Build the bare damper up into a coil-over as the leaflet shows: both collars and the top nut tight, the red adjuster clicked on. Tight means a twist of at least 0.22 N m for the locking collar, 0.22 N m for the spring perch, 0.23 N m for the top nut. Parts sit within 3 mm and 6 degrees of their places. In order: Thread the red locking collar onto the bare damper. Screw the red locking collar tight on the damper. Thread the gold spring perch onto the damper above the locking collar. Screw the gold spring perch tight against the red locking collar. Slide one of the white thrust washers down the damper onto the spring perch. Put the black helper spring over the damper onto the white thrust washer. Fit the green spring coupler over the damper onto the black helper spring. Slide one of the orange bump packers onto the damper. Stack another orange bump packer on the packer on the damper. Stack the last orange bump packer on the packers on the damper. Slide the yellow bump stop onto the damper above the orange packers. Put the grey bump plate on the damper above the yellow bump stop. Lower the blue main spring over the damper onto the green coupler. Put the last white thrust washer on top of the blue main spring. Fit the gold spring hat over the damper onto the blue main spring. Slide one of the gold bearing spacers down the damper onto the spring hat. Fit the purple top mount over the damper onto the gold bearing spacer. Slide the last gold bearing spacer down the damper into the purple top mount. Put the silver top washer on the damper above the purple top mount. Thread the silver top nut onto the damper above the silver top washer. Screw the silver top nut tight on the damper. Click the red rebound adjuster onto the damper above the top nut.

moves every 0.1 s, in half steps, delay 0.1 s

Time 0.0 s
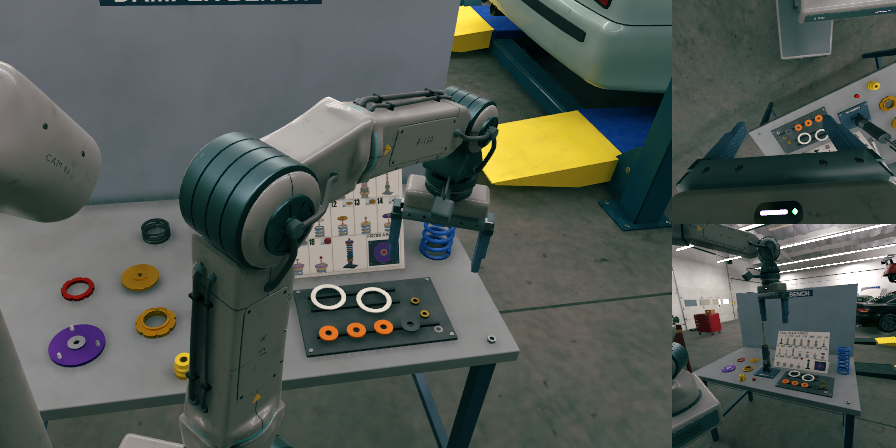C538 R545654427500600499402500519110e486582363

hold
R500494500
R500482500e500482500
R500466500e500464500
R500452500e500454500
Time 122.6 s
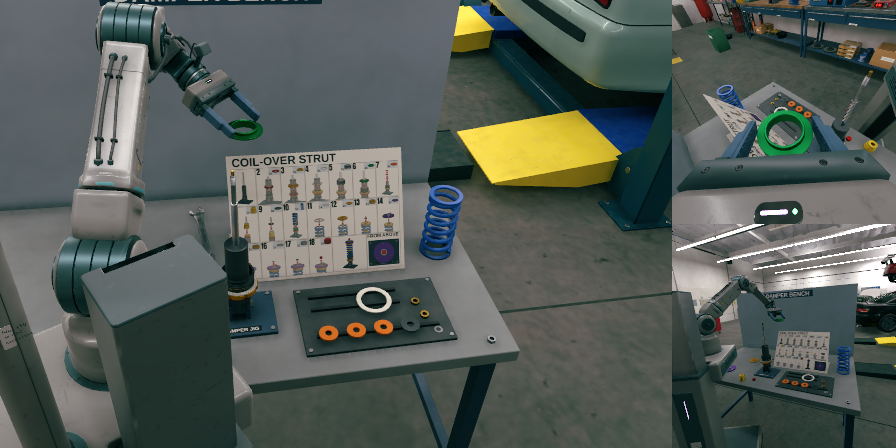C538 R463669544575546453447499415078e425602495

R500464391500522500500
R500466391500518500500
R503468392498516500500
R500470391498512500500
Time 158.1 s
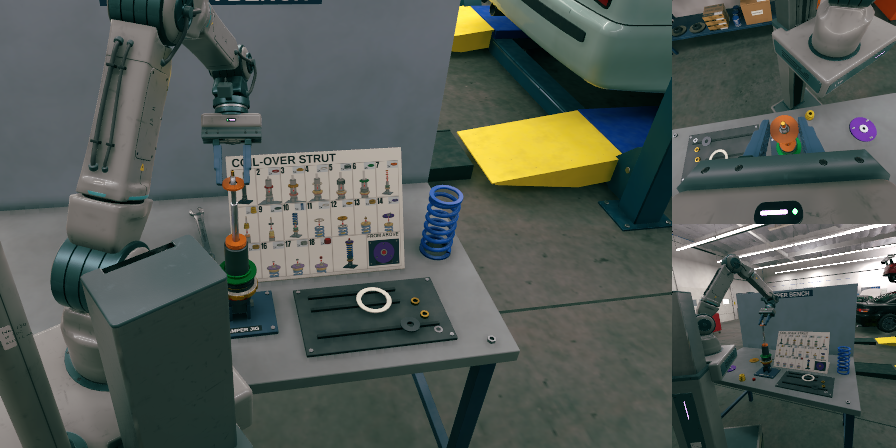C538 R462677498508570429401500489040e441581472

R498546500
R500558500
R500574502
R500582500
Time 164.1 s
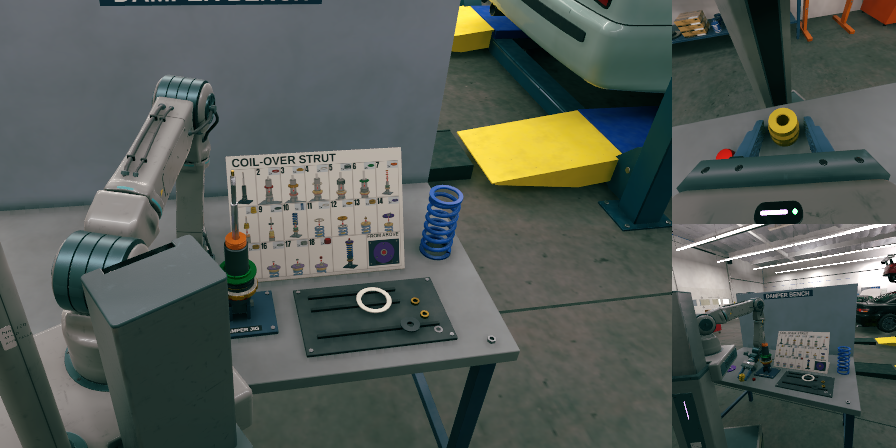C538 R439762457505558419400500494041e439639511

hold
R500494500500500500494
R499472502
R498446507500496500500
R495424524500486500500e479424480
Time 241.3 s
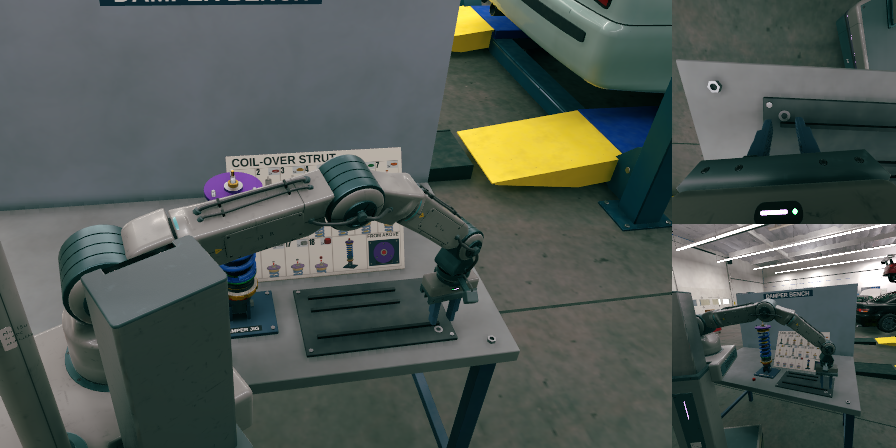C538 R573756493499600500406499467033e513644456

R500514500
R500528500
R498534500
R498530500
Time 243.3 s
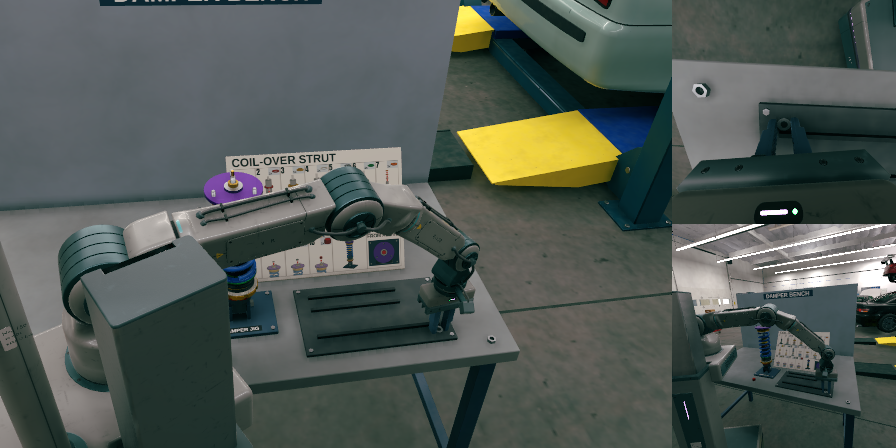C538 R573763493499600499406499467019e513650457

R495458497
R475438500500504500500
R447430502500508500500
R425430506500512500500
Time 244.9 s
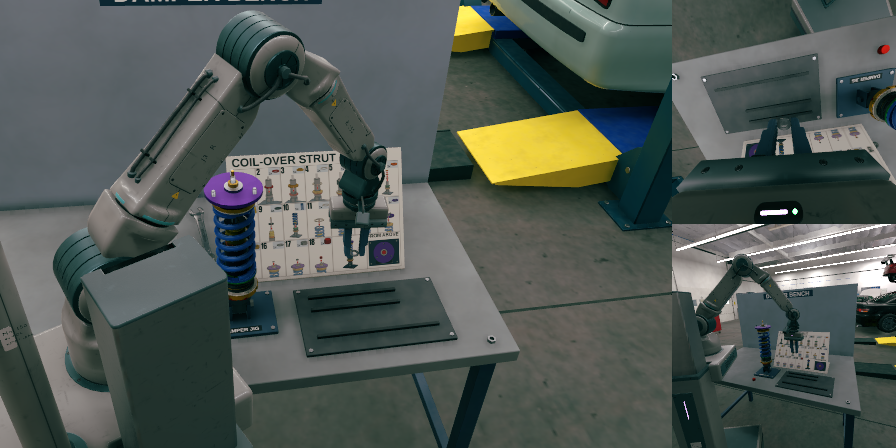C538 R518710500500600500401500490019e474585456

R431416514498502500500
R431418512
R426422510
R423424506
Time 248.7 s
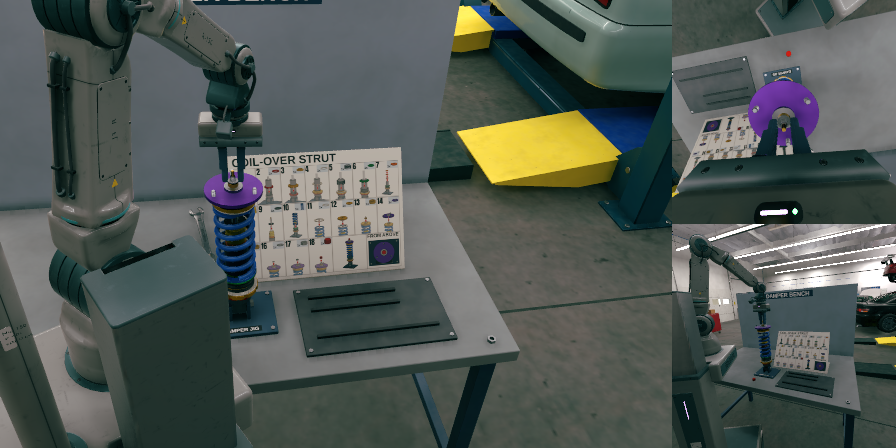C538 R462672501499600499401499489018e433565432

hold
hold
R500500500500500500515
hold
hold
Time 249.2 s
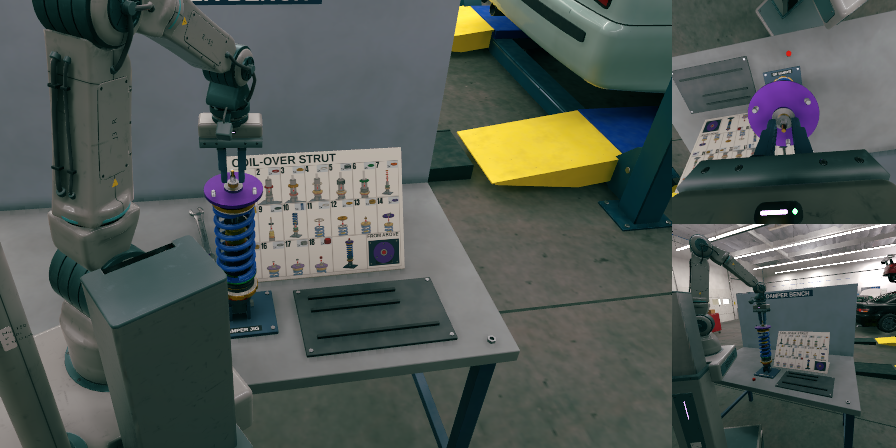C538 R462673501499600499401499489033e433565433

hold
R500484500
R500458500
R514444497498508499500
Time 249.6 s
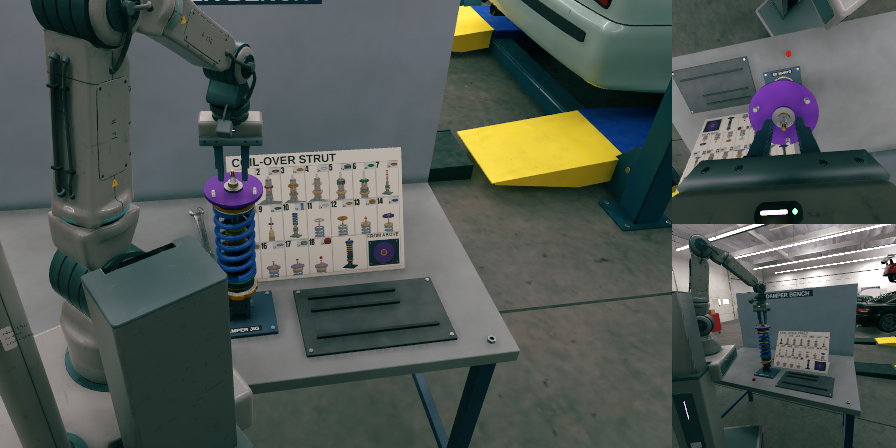C538 R462669501499600499401499489033e432564431

R541454490494524499500
R571482487490538500500
R588516483488548501500
R596538479486554503500e562514545
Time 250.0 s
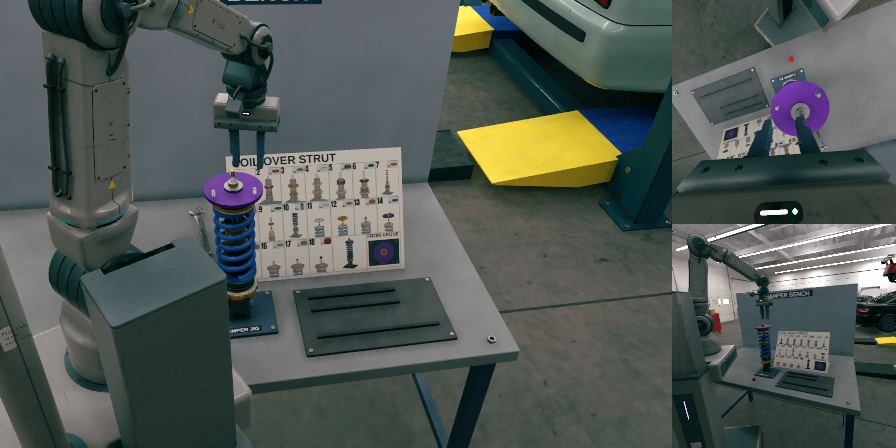C538 R474664498499600493401500513033e436565433

R596544481486556503500
R600542480488556503500
R596542481489554505500
R596544481489556507500
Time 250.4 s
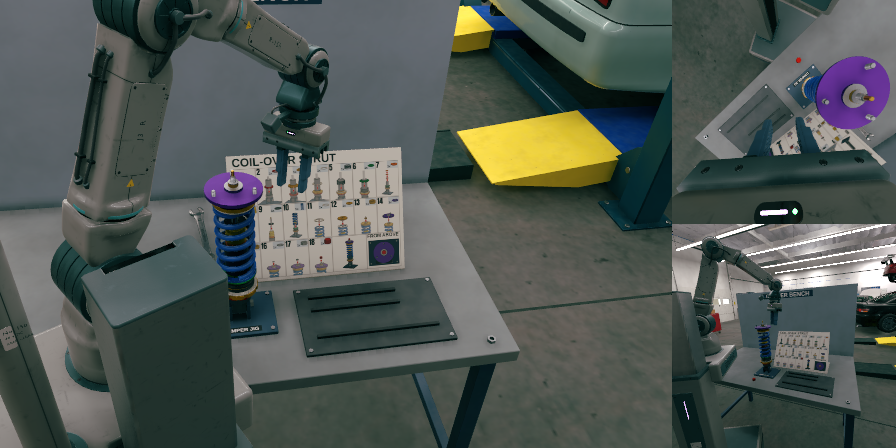C538 R494673493491599486414500551033e451570443

R596548481490556509500
R594552481490556509500
R590556482490556509500
R588560483492558510500
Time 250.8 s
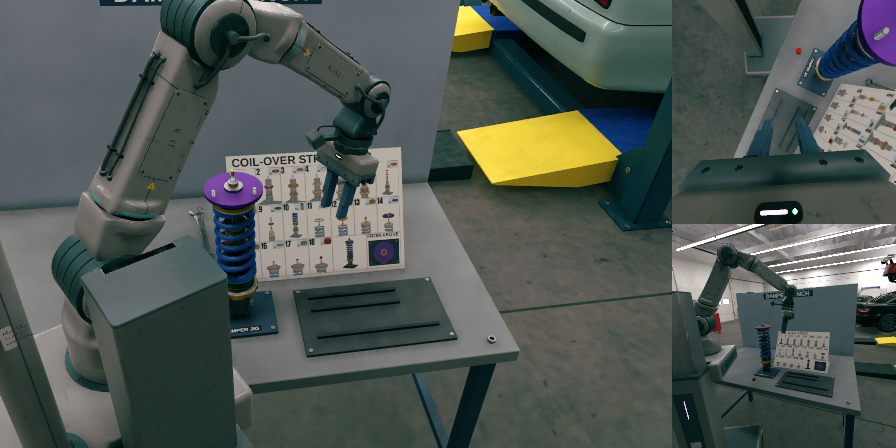C538 R514684489478596484442500582033e468580452

R586564483495558512500
R585568484495558512500e590572513
R581570485497556511500
R579570485499556513500
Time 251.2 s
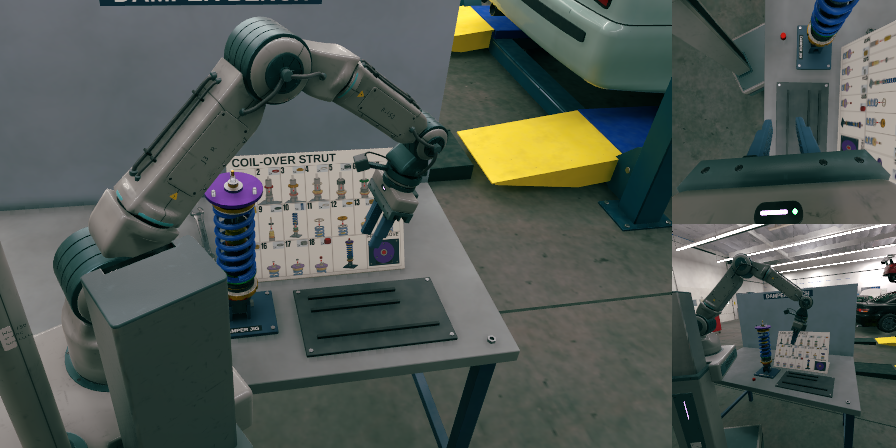C538 R530696486466594491476501597033e482591456

R577568488501558512500
R576566490501558512500
R573560495503558512500
R571556497505558511500
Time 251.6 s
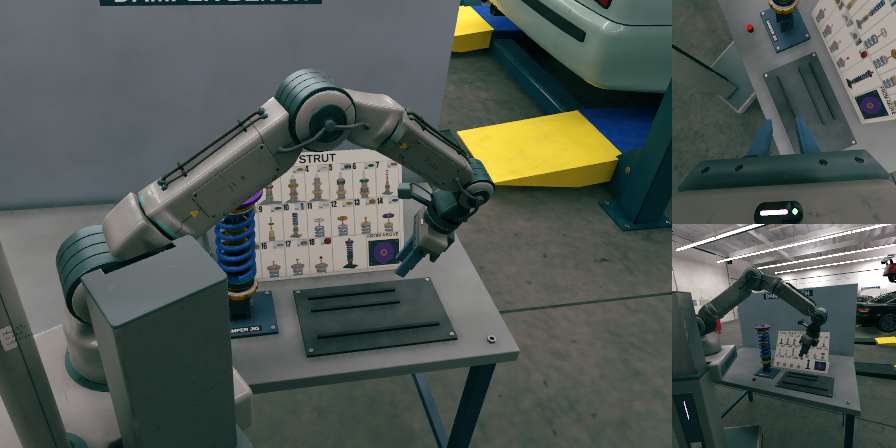C538 R547712484456589509522501597033e502613454

R570552500505558511500
R570550502507558511500
R569548506508558508500
R569544506508558508500
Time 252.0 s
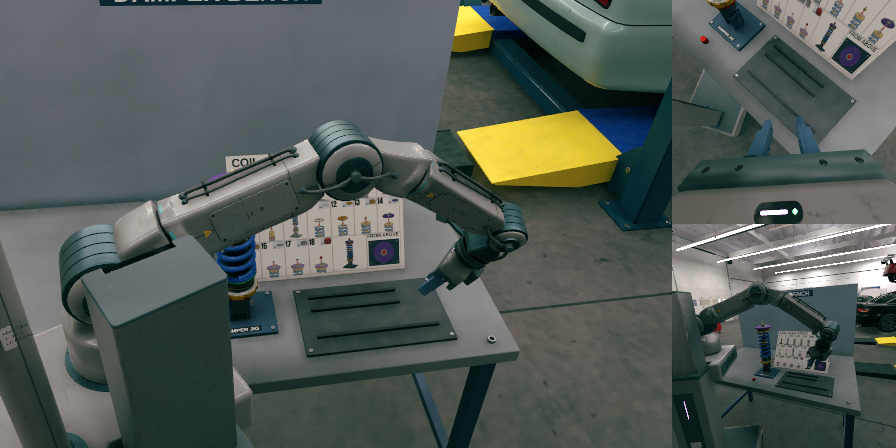C538 R560722484457586528556501583033e510625450

R567542506508558506500
R567542506510560506500
R568540508512560505500
R567540506511560503500
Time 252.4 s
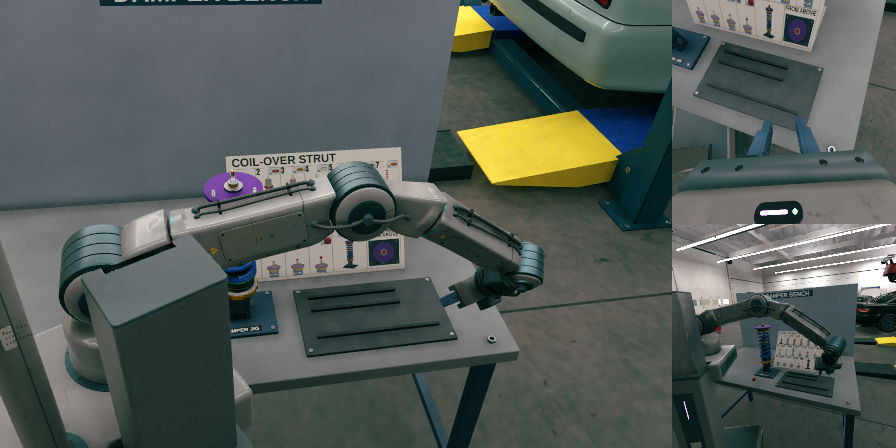C538 R574731485468581549585502553033e516639443

R569540506513558501500
R569540506513558501500
R569540506513560501500
R569542506512560499500
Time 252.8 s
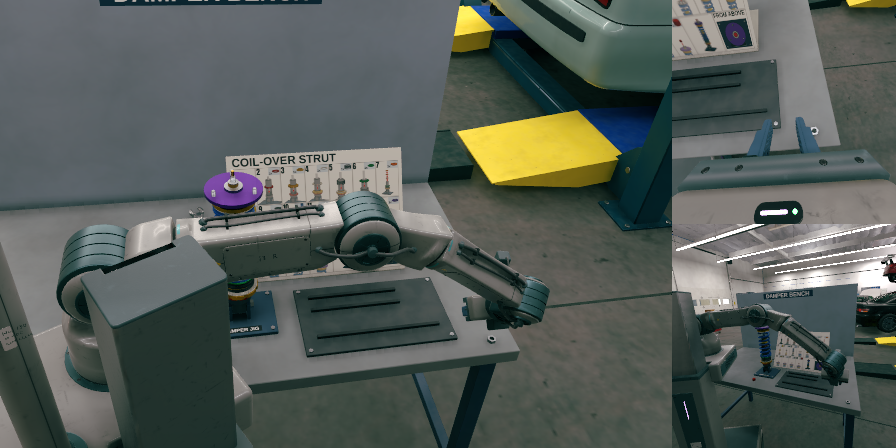C538 R590741486494576565600501508033e519650437

R567548506512558497500
R556554509509546496500
R534556514505528497500
R516542515501512498500
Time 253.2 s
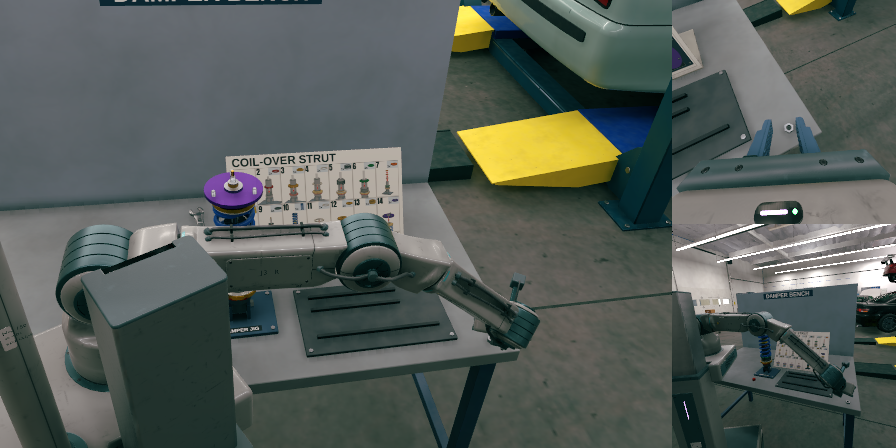C538 R601751487515571568597501478033e520657435

R504520509
hold
hold
hold
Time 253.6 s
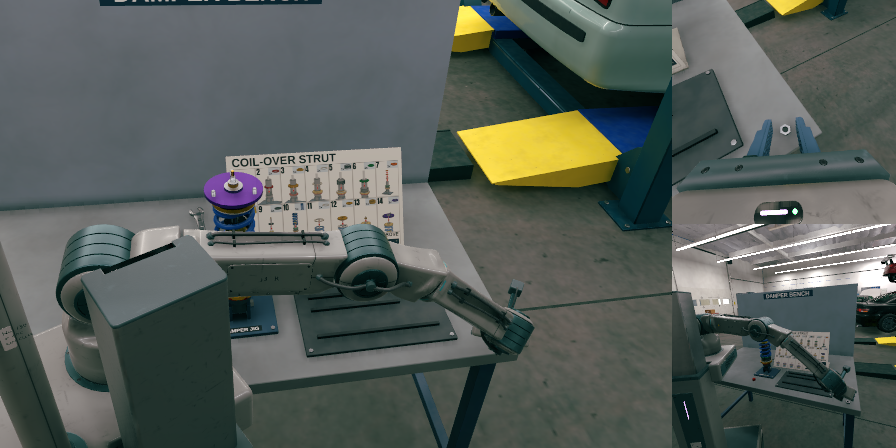C538 R602755488518571568597500475033e520663436

R501516506
R503532512
R500540510
R501532506
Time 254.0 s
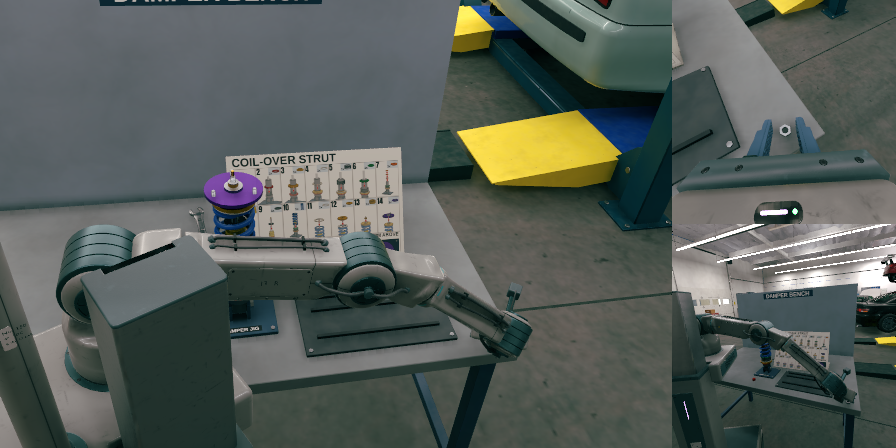C538 R602760490517571568597500475033e519670437

R500520502
R500508502500500500478
hold
hold
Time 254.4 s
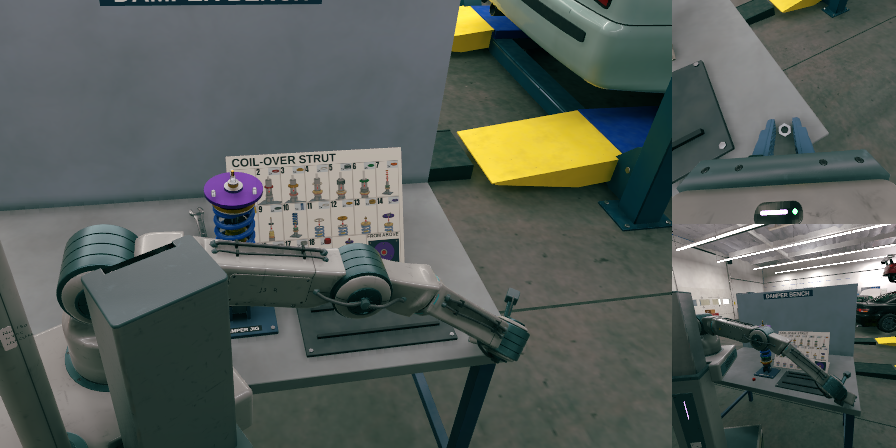C538 R602763490517571568597500475016e519674437

hold
R500496500
R498474500500500500494
R492448502500496500500
R469426507500482500500
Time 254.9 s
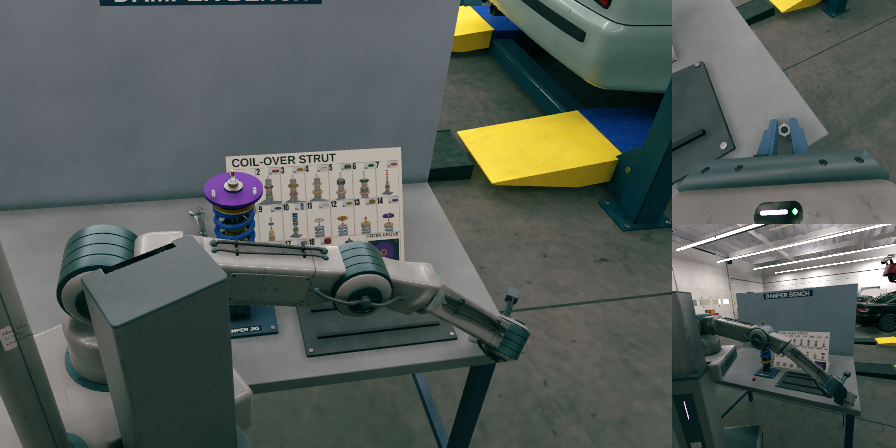C538 R602760490517571568597500475016e519667437

R444422514500464500500
R426424518500454500500
R416430520500448502500
R412430521500446502500
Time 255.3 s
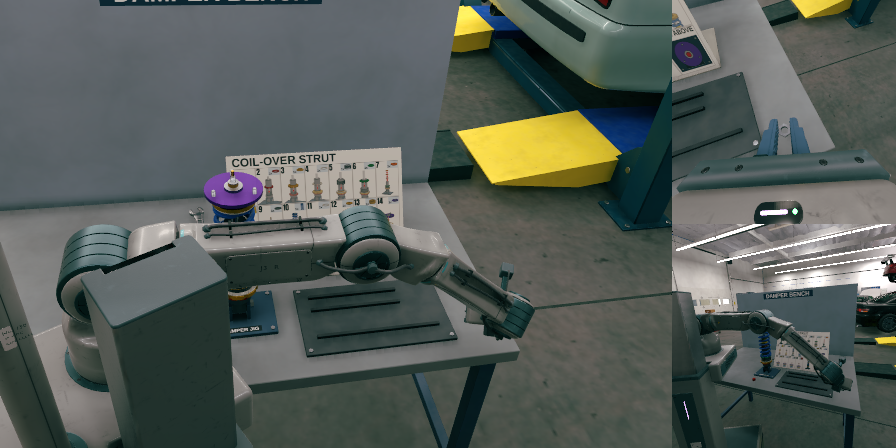C538 R593746493504571570600500495016e519653437

R412430521499444502500
R412432519498444500500
R410434518500444500500
R409434516500446502500
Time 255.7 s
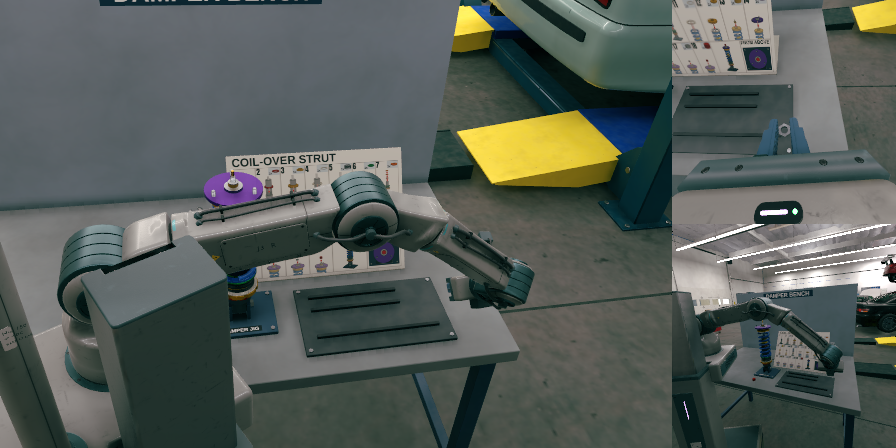C538 R573730497474571565593500537016e516637442

R409434514499446502500
R408436510499444502500
R407438508500444500500
R406438504500444500500
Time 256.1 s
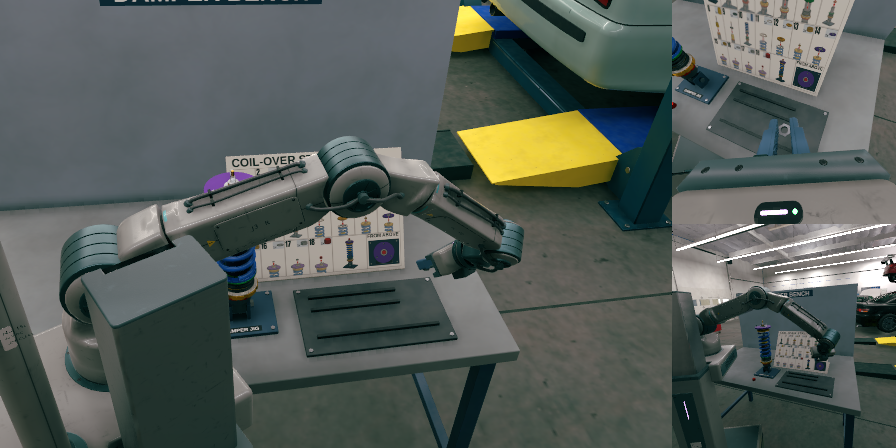C538 R554716500451571551572500569016e511626447

R406438502500444502500
R406440502499444502500e466450523
R405442500498446500500
R405442500498446500500
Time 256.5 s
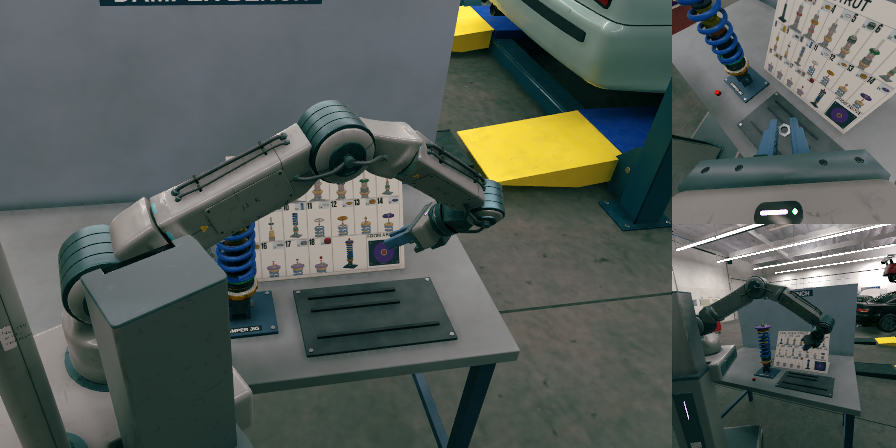C538 R537705501437570532545500589016e505617451

R405440500498446500500
R407440500499446502500
R407442498500450502500
R407442498500454500500
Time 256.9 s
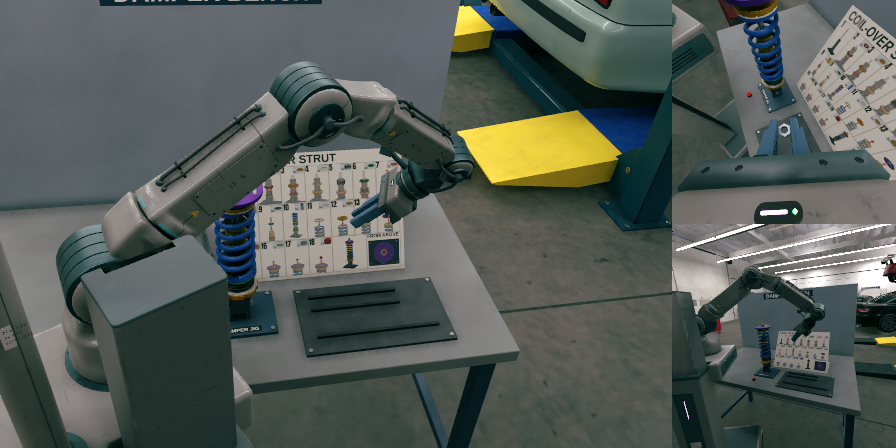C538 R516691501429570503504500600016e493602457

R407442498498458500500
R407442498498460500500
R408442495500462500500
R408440495500466500500
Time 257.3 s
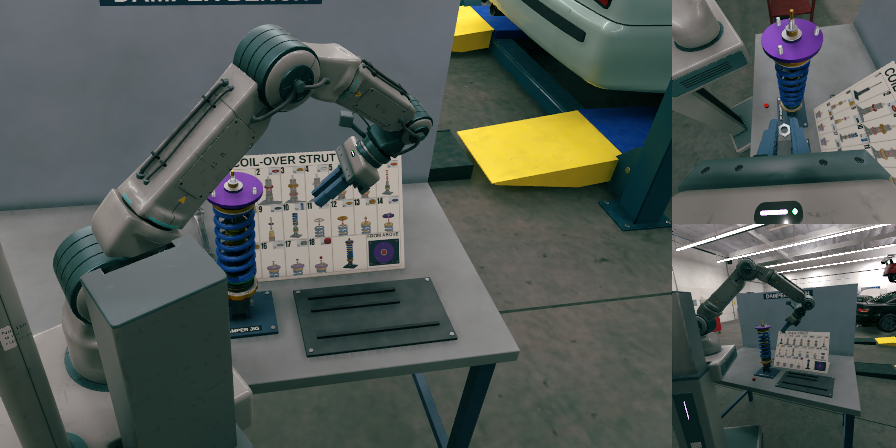C538 R499681501431570484478500598016e483593459

R408442495498470500500
R408444495498472500500e445458484
R408444495500474502500e444460481
R410444493500476502500e442462481
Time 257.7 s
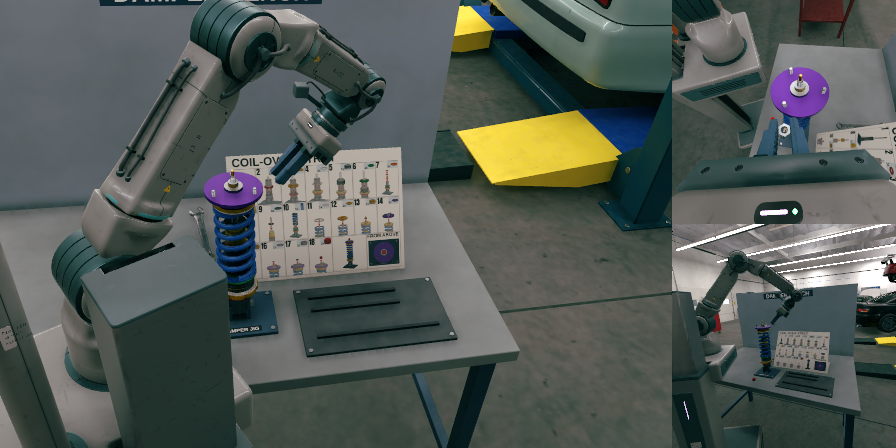C538 R480669500436571469456501590016e470583457

R412450494500478500500
R436482497498482500500
R461516499499490502500
R485522499500496502500
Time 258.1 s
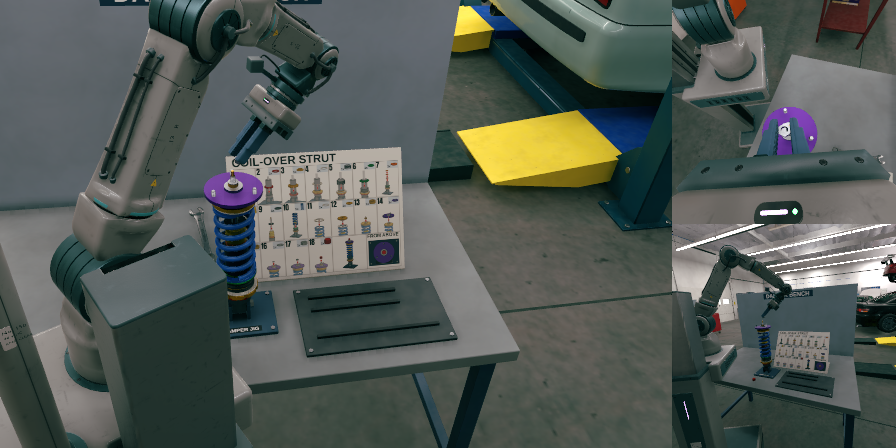C538 R462660499442571459442500582016e459576454

hold
R498500499
hold
hold
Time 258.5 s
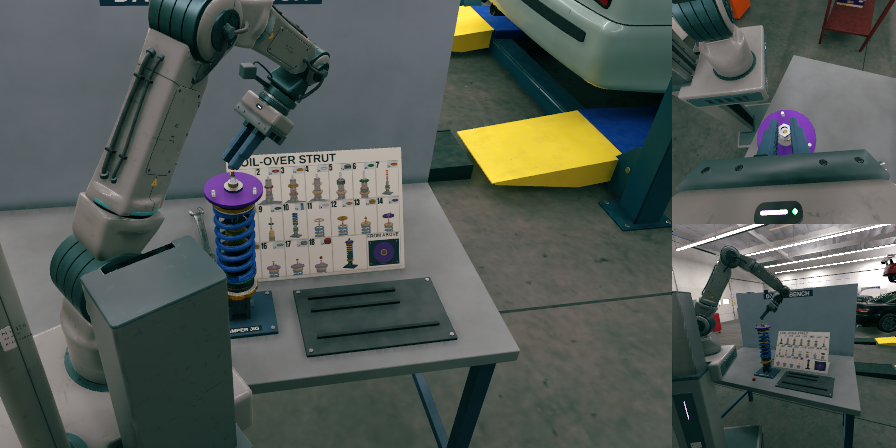C538 R460662498443570458441500581016e459577455

hold
R500502500
R500506500
R498510499
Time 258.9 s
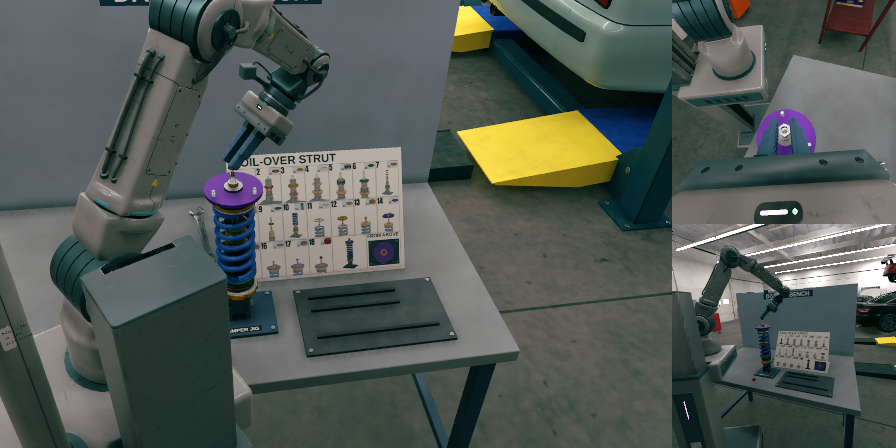C538 R460663499443570458441500581016e459577455

R498510499
R500510500
R500510500
R500510500
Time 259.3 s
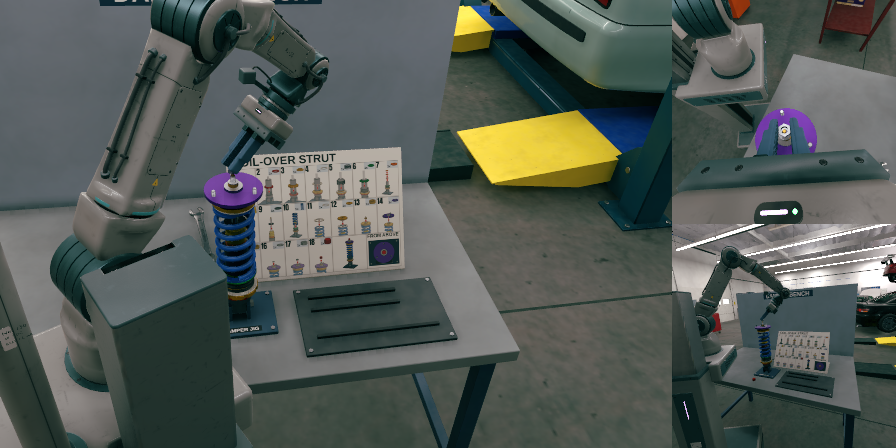C538 R460665498443570458441500581016e460577455

R500510500
R500510500
R500512500
R500510500
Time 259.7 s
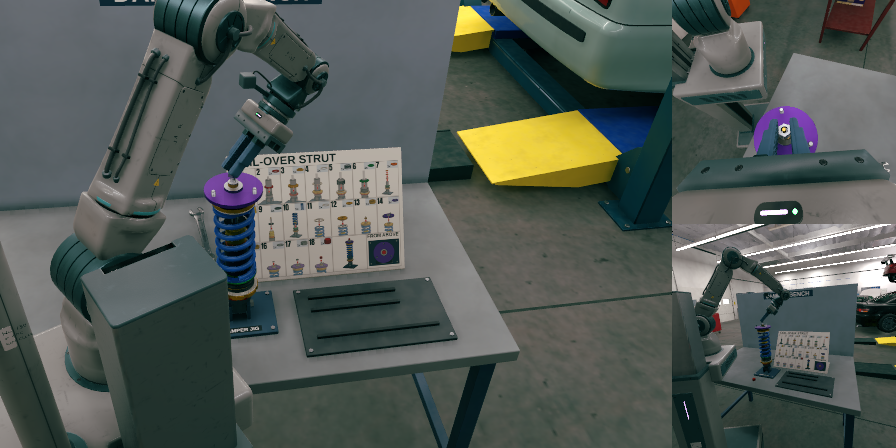C538 R460667499443570458441500581016e460578456

R500510500
R500508500
hold
hold
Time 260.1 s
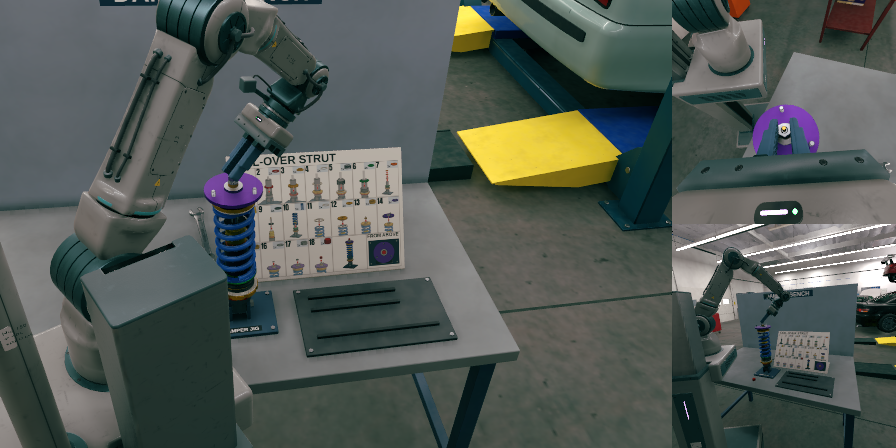C538 R460669498443570458441500581016e461578457

R500500500
hold
hold
hold
R500500500500500500511
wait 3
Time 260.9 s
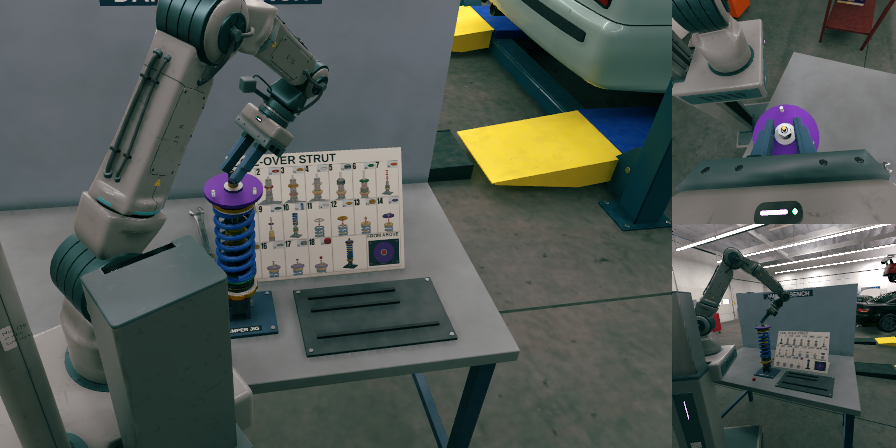C538 R460669498443570458441500581027e461578457

R500500500501496498500
R500502500503484495500
R500502500506470492500
R500502502510458489500
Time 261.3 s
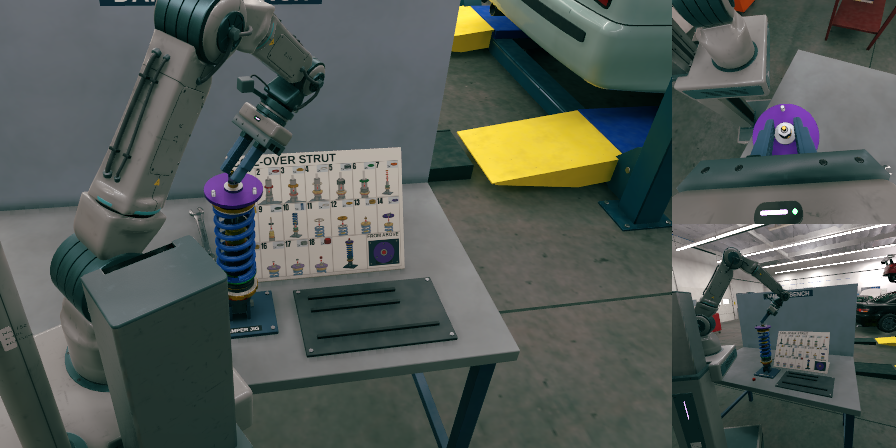C538 R460669498447572455435500576027e460578457

R500500502514452488500
R500502502516448488500
R500502500518448489500
R500500502519448491500
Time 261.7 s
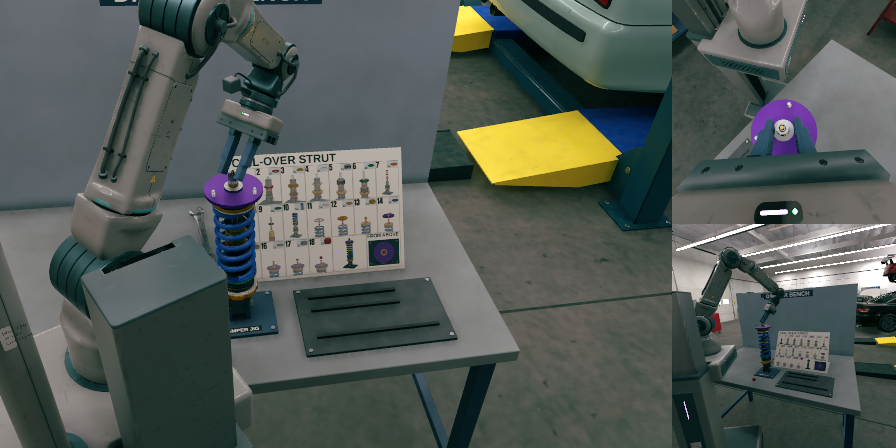C538 R460669499474582449411500545027e453576456

R502500500519448493500
R502500501519448495500
R502500501519448495500
R500500500518448498500
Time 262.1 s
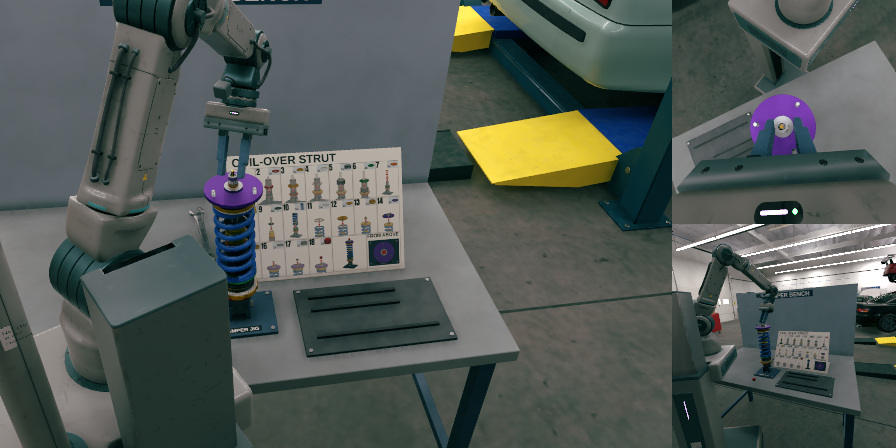C538 R461670499496589455400499508027e447572451

R500500500518448500500
R502502501519448504500
R502502501519448504500
R502500501520450506500
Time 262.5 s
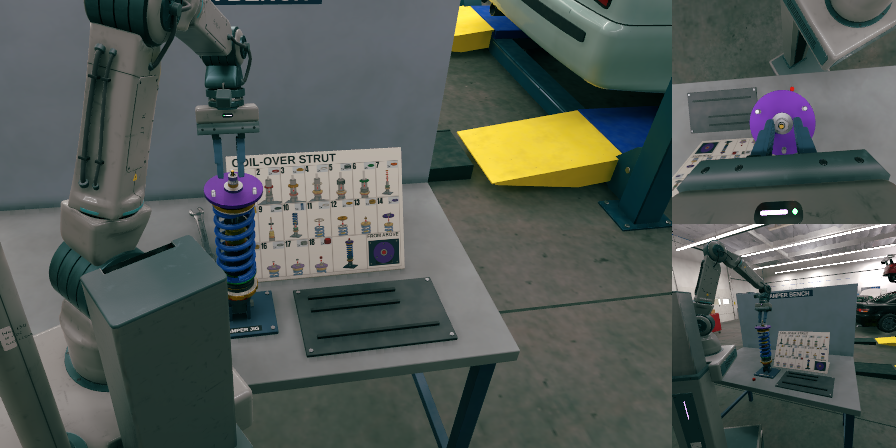C538 R461670499509595469404499471027e441568443

R500500502518450508500
R500500500517448510500
R502502500515448511500
R502500501515448513500
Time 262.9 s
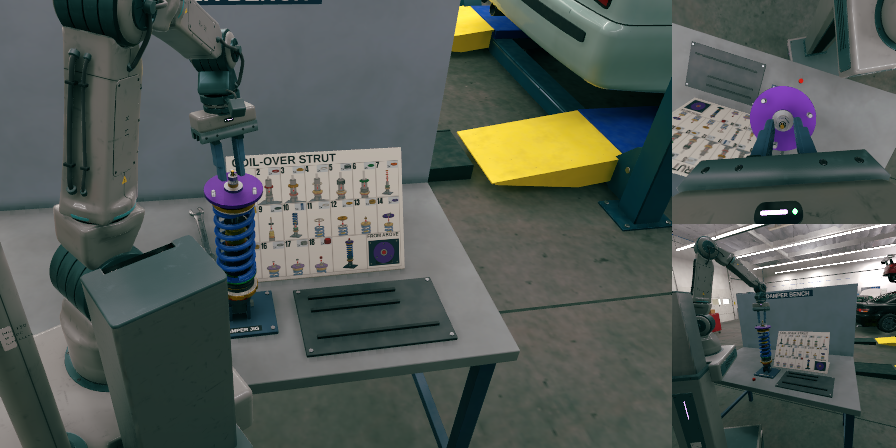C538 R461670499511598483419499441027e437566437

R502500501515448513500
R502500501514448515500
R502502500510454514500
R502502501507462513500
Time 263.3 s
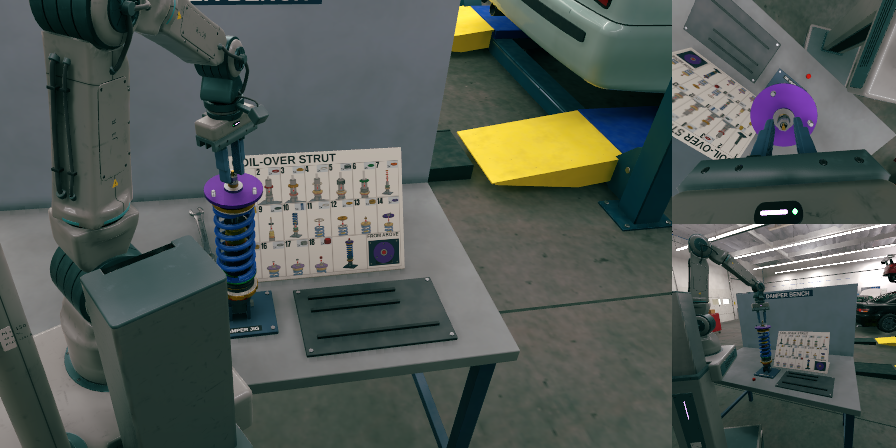C538 R462670500504600496446499416027e433565431

R500500502504474509473
hold
R500500500500496500500
hold
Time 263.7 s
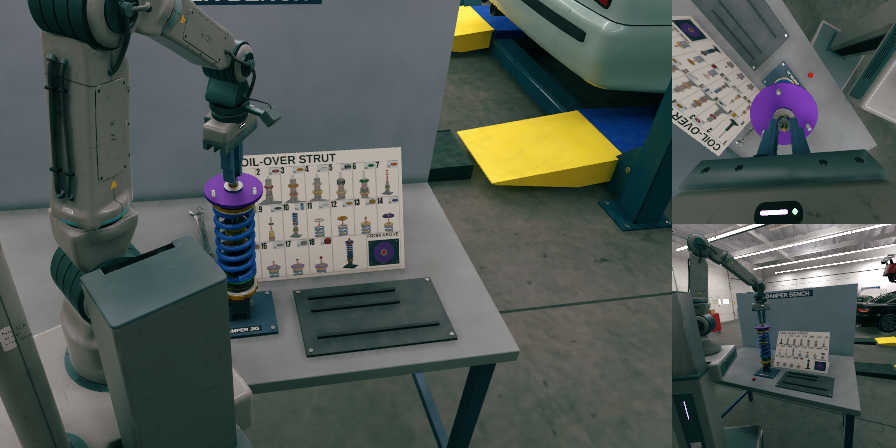C538 R462670500500600499460499409016e433564431

hold
hold
R500500502500518500500
R500500502500536500500
R500500502500554500500
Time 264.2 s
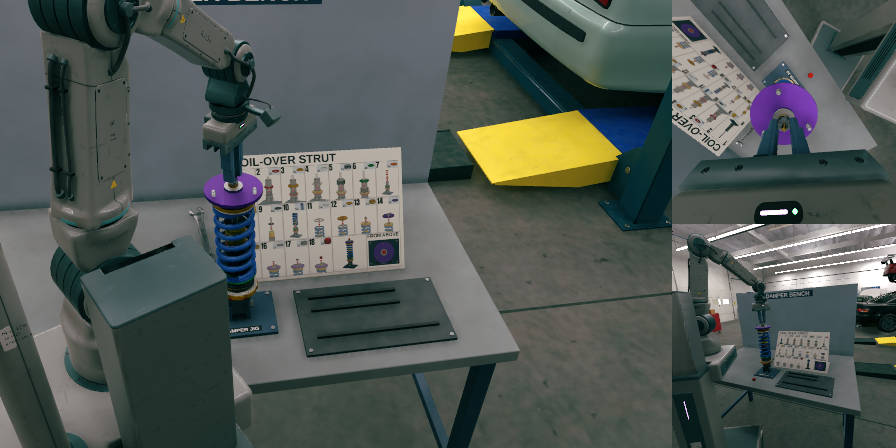C538 R462670500500600499453499412016e433564431

R500500502500570500500
R500500502500588500500
R500500502500600500500
R500500502502610500500
